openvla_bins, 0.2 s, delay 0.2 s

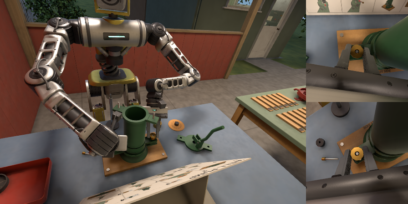R -152 163 579, -12 31 94, 99 6 11, 27. L 0 139 640, -4 100 1, -99 -3 -13, 27. Base. Camera 570, 11 -80 -58

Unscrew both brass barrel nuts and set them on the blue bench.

128 128 128 129 128 127 88 128 128 128 128 127 129 88 128 128 128
